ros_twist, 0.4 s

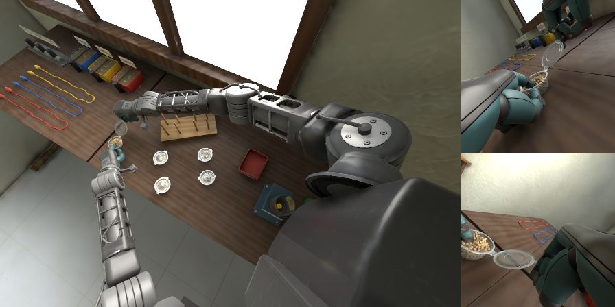R 796 -195 44, 41 13 -90, 86 28 43, 0, tips 21 44 80, 18 47 124, 6 44 74, -10 40 66. L 730 -46 -14, 25 -22 -94, -88 35 -32, 0, tips 33 -78 95, 29 -112 121, 6 -40 64, -10 -38 59. Base. Camera 187 -49 696, 17 -32 -93, -88 -47 0

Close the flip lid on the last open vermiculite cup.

right_twist: {linear: {x: -0.010, y: 0.068, z: 0.066}, angular: {x: 0.00, y: 0.00, z: -0.02}}
right_gripper: {position: 0.000}
right_thumb: {thumb_x: 0.000, thumb_y: 0.000, thumb_z: 0.000}
right_index: {index_x: -0.002, index_y: 0.002, index_z: 0.000}
right_middle: {middle_x: 0.000, middle_y: 0.000, middle_z: 0.000}
right_ring: {ring_x: 0.000, ring_y: 0.000, ring_z: 0.000}
left_twist: {linear: {x: -0.001, y: -0.001, z: 0.000}, angular: {x: 0.01, y: 0.00, z: 0.00}}
left_gripper: {position: 0.000}
left_thumb: {thumb_x: 0.000, thumb_y: 0.000, thumb_z: 0.000}
left_index: {index_x: 0.000, index_y: 0.003, index_z: -0.001}
left_middle: {middle_x: 0.000, middle_y: 0.000, middle_z: 0.000}
left_ring: {ring_x: 0.000, ring_y: 0.000, ring_z: 0.000}
cmd_vel: {linear: {x: 0.000, y: 0.000}, angular: {z: 0.000}}
